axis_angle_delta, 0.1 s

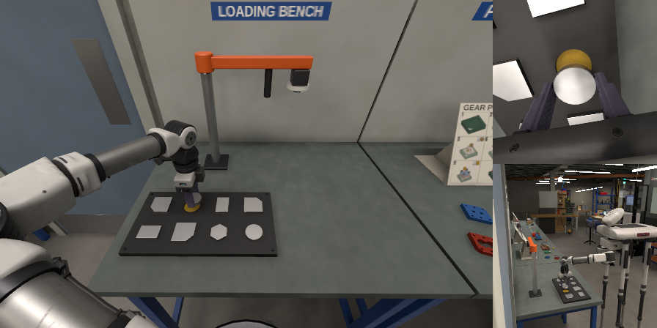R 685 171 918, -3 2 -100, 100 0 -3, 50. Base. Head 0 39. Camera 256 0 1400, 78 0 -63, 0 -100 0

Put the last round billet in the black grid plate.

position: 0.0 0.4 -0.9; rotation: 0.91 -0.36 -0.18 2.7; gripper: 4.0
head: 0.1 -0.1
